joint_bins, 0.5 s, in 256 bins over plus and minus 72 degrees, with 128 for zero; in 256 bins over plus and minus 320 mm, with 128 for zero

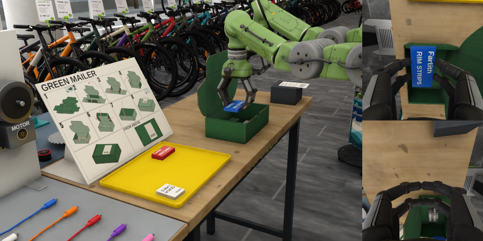R joints 14 5 65 45 126 142 -68, 570 -315 991, 10 0 -99, -99 1 -10, 0, tips 18 -8 130, 18 5 130, -18 7 130, -18 -6 130. L joints -27 3 70 35 125 140 -26, 511 -15 962, -1 1 -100, 100 2 -1, 44, tips 19 30 146, 18 -30 146, -18 -30 146, -18 30 146. Torso joints 748. Base. Camera 18 1109 1341, 50 -80 -34, -85 -52 -4

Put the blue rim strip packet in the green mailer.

128 128 128 128 128 128 128 0 128 128 128 128 128 128 128 128 128 128 128 128 118 147 110 124 132 122 142 59 128 128 128 128 128 128 128 128 128 128 128 128 128 128 128 128
